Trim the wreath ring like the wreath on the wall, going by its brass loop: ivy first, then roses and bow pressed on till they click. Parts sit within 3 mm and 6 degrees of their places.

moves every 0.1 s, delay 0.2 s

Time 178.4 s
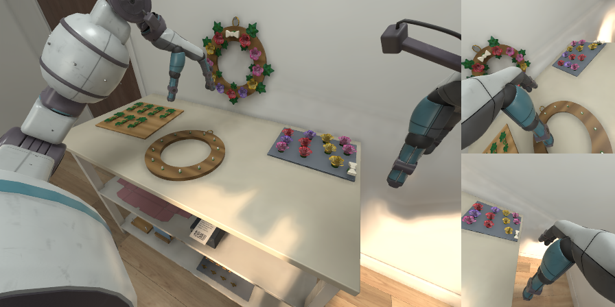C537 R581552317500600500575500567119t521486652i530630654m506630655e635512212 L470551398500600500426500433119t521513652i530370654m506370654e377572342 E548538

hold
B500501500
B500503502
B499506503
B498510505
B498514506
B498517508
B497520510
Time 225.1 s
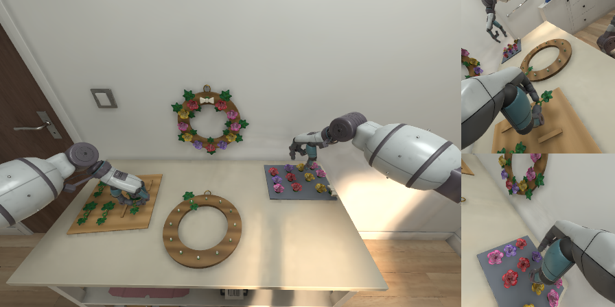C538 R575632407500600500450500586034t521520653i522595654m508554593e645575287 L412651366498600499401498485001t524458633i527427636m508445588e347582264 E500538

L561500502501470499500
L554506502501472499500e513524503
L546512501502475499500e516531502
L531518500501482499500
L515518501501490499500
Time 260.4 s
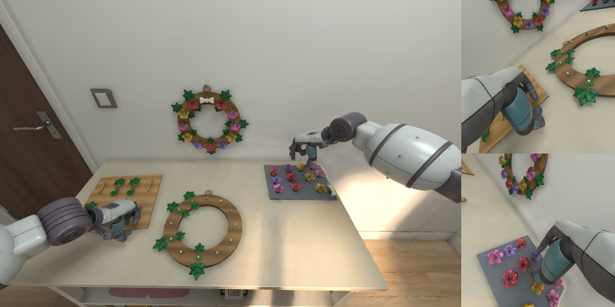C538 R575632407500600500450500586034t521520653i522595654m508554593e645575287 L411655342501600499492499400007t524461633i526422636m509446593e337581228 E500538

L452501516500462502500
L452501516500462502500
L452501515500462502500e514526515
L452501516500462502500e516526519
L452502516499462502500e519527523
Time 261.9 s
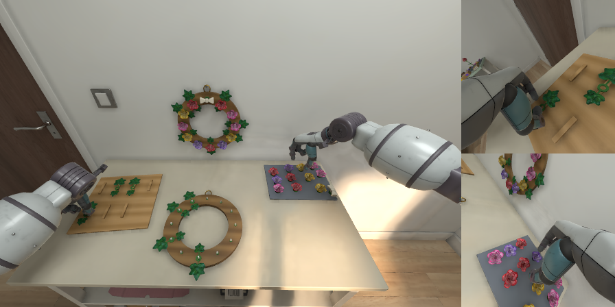C538 R575632407500600500450500586034t521520653i522595654m508554593e645575287 L358657359500600499598500481007t524461633i526422636m509446593e352606244 E500538

L501509500500499500500
L502513500
L501511500500499501500
L501508499
L500503499500499500500
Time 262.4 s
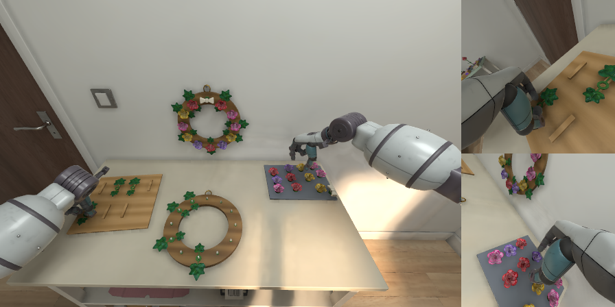C538 R575632407500600500450500586034t521520653i522595654m508554593e645575287 L358661359500600499598500482007t524461633i526422636m509446593e353607244 E500538

L500500500
hold
hold
Lt500497500i500504500
Lt500495500i500506500
Li501506500
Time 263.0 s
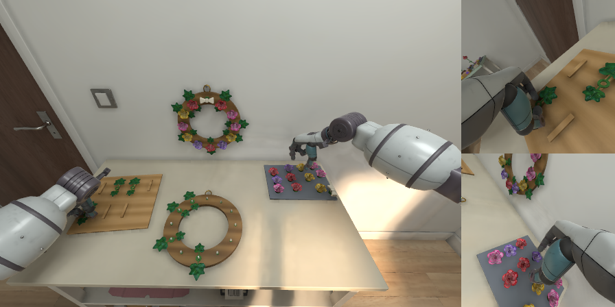C538 R575632407500600500450500586034t521520653i522595654m508554593e645575287 L358662359500600499598500483007t524461633i526422636m509446593e354608244 E500538

Lt500497500i501506499
Lt500500499i500502498
Lm500500498
Li500501499m500500497
Lm500500497
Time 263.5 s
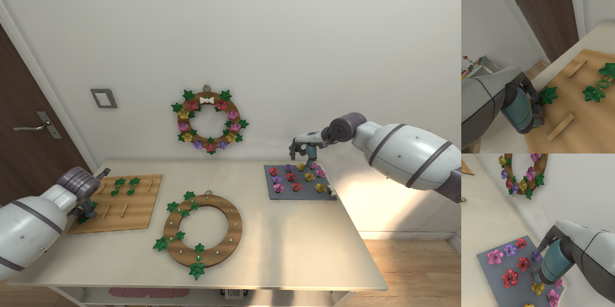C538 R575632407500600500450500586034t521520653i522595654m508554593e645575287 L358662359500600499598500483001t524459634i527428636m509446593e354608244 E500538

Lm500500497
hold
hold
L500493500
L502485500500501500500t500498500
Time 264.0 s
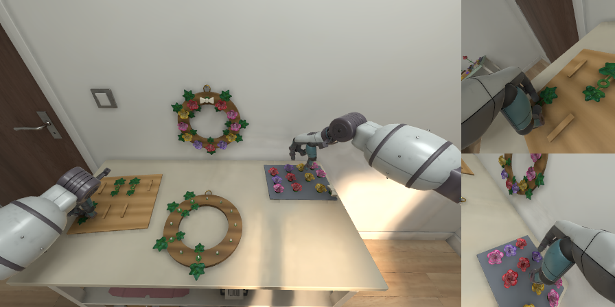C538 R575632407500600500450500586034t521520653i522595654m508554593e645575287 L358662359500600499598500483002t524459633i527428635m509446588e354608244 E500538

L513475498500506500500
R500500500 L528472495500513500500e490487496
L547478492500521500500t501498499e490488493
L560489490500526500500e493493492
L568498488499529499500e497498493
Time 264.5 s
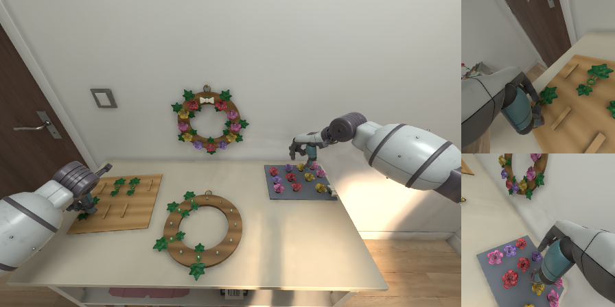C538 R575632407500600500450500586034t521520653i522595654m508554593e645575287 L366652358499600499596501471001t524458633i527428636m509446588e352605243 E500538

L569500488499530499500e498500495
L569501489500530499500e500501498
L569501489500530499500
L570500489500530499500
L570500488500530499500
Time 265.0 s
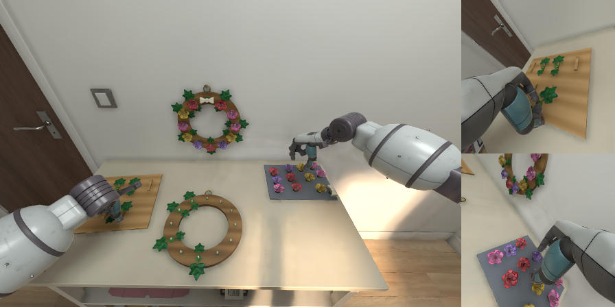C538 R575632407500600500450500586034t521520653i522595654m508554593e645575287 L399651353498600499570501429001t524458633i527427636m509446588e350604241 E500538

L570501488500530498500e508508509
L570500489499531498500e509508512
L570501489499531499500e512510515
L569500489500530499500e515512517
L570501489500530498500e517513520
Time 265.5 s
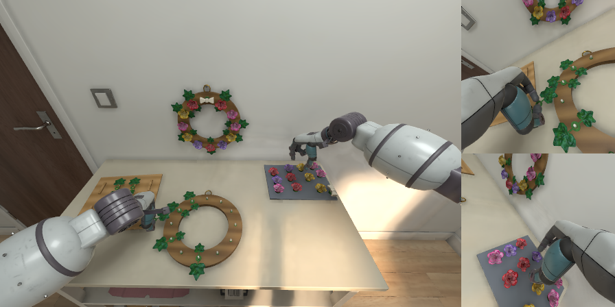C538 R575632407500600500450500586034t521520653i522595654m508554593e645575287 L434651347498600499524500403001t524458633i527427636m509446588e354608245 E500538

L570500489500530498500e520514523
L570500489499530499500e523514526
L570500489499530499500e526513528
L570500489500530499500e528512531
L569502489500530498500
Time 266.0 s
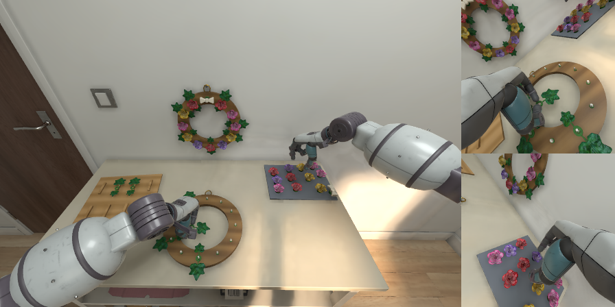C538 R575632407500600500450500586034t521520653i522595654m508554593e645575287 L469651342498600500473499404001t525458633i527428636m509446588e364615256 E500538

L561508490499527498500
L550513493499523499500
L530517496500516499500
L514517498500508499500
L502511500
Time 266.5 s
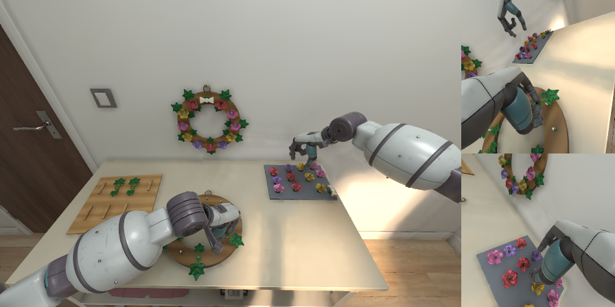C538 R575632407500600500450500586034t521520653i522595654m508554593e645575287 L499654337498600500433499425001t525458633i527428636m509446588e378620270 E500538

L500505500500501499500
Li500502500
hold
hold
L499504500499499499500
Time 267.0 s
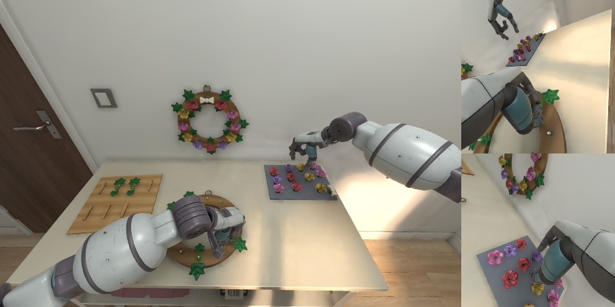C538 R575632407500600500450500586034t521520653i522595654m508554593e645575287 L500658337499600500430500429000t525458633i527428636m509446588e380622270 E500538

L499507500
L499509500
L500508500500499500500
hold
L501502501
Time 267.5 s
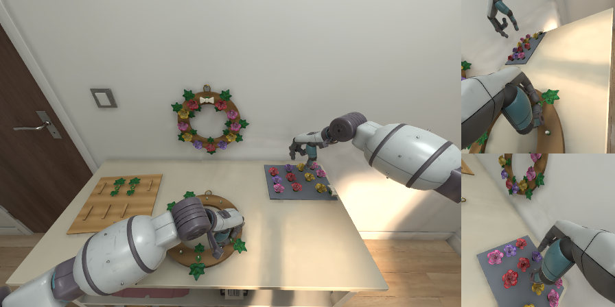C538 R575632407500600500450500586034t521520653i522595654m508554593e645575287 L500660337500600499431500428000t525458633i527428636m509446588e380622269 E500538

L500502501
L499502500
L498501499
L499501498
L501500499
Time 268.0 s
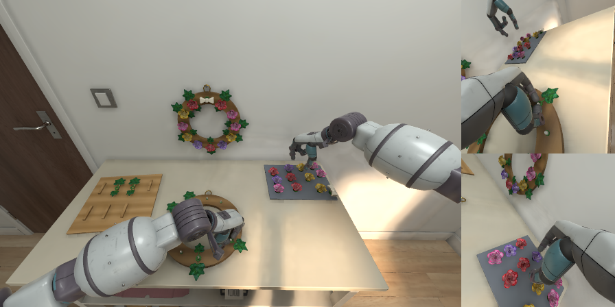C538 R575632407500600500450500586034t521520653i522595654m508554593e645575287 L500662337500600499431499427001t525458633i527428636m509446588e380623269 E500538

hold
L501501500
L500501501
hold
hold
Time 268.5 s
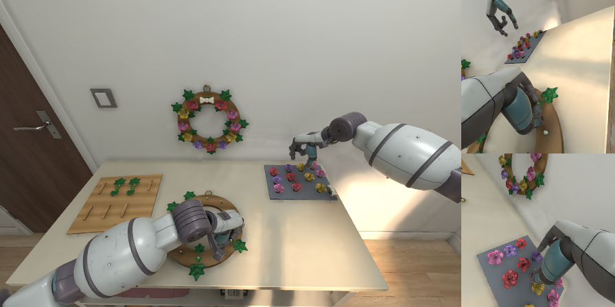C538 R575632407500600500450500586034t521520653i522595654m508554593e645575287 L500662337500600499431500427001t525458633i527428636m509446588e380623268 E500538

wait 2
Lt500499500
Lt500501500i500499500
hold
Lt500502500i500498500
Lt500502500i500498500
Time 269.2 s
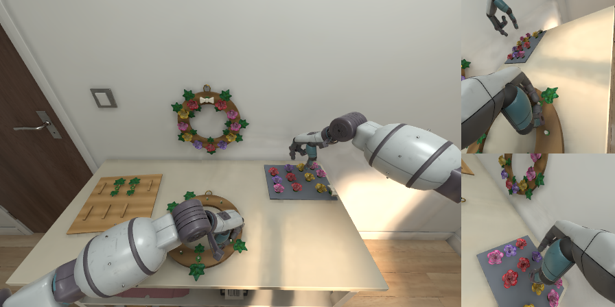C538 R575632407500600500450500586034t521520653i522595654m508554593e645575287 L500662337500600499431500427001t525458633i527428636m509446588e380623268 E500538

Lt500504500i499496500
Lt500502500
Lt500501500
Lt500499500
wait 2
L499493501i500499500
L495485502500498500500
